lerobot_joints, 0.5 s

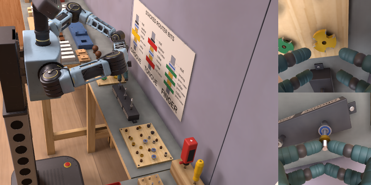R joints 103 -1 -106 79 96 -78 5, 476 67 95, 16 -5 -99, 29 96 0, 5, tips 19 -10 109, 19 11 109, -19 6 108, -19 -6 108. L joints 110 52 -122 100 -72 67 33, 480 221 62, -2 -18 -98, 99 -13 0, 34, tips 19 26 110, 19 -25 109, -19 -25 109, -19 25 109. Torso joints 651. Base. Camera 6 -1347 1044, 31 76 -57, 94 -32 9
{"right_j1.pos": 103.0, "right_j2.pos": -0.7, "right_j3.pos": -106.1, "right_j4.pos": 78.7, "right_j5.pos": 96.4, "right_j6.pos": -77.8, "right_j7.pos": 4.7, "right_grip.pos": 5, "right_thumb_x.pos": 18.6, "right_thumb_y.pos": -10.3, "right_thumb_z.pos": 109.3, "right_index_x.pos": 18.6, "right_index_y.pos": 11.1, "right_index_z.pos": 109.4, "right_middle_x.pos": -18.6, "right_middle_y.pos": 5.6, "right_middle_z.pos": 107.6, "right_ring_x.pos": -18.6, "right_ring_y.pos": -6.2, "right_ring_z.pos": 107.5, "left_j1.pos": 109.5, "left_j2.pos": 52.1, "left_j3.pos": -121.7, "left_j4.pos": 100.2, "left_j5.pos": -71.9, "left_j6.pos": 66.6, "left_j7.pos": 32.9, "left_grip.pos": 31, "left_thumb_x.pos": 18.6, "left_thumb_y.pos": 25.5, "left_thumb_z.pos": 110.0, "left_index_x.pos": 18.6, "left_index_y.pos": -24.9, "left_index_z.pos": 109.1, "left_middle_x.pos": -18.6, "left_middle_y.pos": -24.9, "left_middle_z.pos": 109.1, "left_ring_x.pos": -18.6, "left_ring_y.pos": 24.9, "left_ring_z.pos": 109.1, "t1.pos": 651.5, "forward.pos": 0.0, "left.pos": 0.0, "turn_left.pos": 0.0}

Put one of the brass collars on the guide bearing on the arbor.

{"right_j1.pos": 101.8, "right_j2.pos": -1.5, "right_j3.pos": -107.1, "right_j4.pos": 77.9, "right_j5.pos": 95.8, "right_j6.pos": -77.5, "right_j7.pos": 10.1, "right_grip.pos": 0, "right_thumb_x.pos": 18.6, "right_thumb_y.pos": -5.2, "right_thumb_z.pos": 106.1, "right_index_x.pos": 18.6, "right_index_y.pos": 3.6, "right_index_z.pos": 104.2, "right_middle_x.pos": -18.6, "right_middle_y.pos": 1.5, "right_middle_z.pos": 104.9, "right_ring_x.pos": -18.6, "right_ring_y.pos": -2.1, "right_ring_z.pos": 105.0, "left_j1.pos": 109.5, "left_j2.pos": 52.1, "left_j3.pos": -121.7, "left_j4.pos": 100.2, "left_j5.pos": -71.9, "left_j6.pos": 66.6, "left_j7.pos": 32.9, "left_grip.pos": 31, "left_thumb_x.pos": 18.6, "left_thumb_y.pos": 25.5, "left_thumb_z.pos": 109.6, "left_index_x.pos": 18.6, "left_index_y.pos": -25.2, "left_index_z.pos": 109.2, "left_middle_x.pos": -18.6, "left_middle_y.pos": -25.2, "left_middle_z.pos": 109.2, "left_ring_x.pos": -18.6, "left_ring_y.pos": 25.2, "left_ring_z.pos": 109.2, "t1.pos": 651.4, "forward.pos": 0.0, "left.pos": 0.0, "turn_left.pos": 0.0}
